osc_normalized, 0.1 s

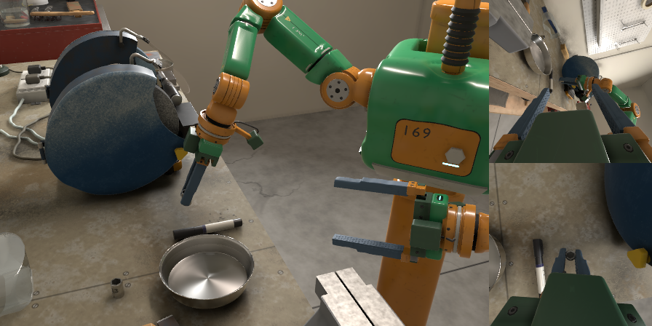R 290 -411 46, 20 -33 -92, -84 -54 2, 16. L 354 -95 148, 4 -99 -11, -16 -11 98, 80. Camera 911 26 544, -78 -39 -49, -45 89 0

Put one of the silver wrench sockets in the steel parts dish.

[0.067, 0.069, 0.050, -0.006, 0.011, 0.071, 0.99, -0.002, 0.002, 0.001, 0.000, 0.000, 0.000, -1.00]
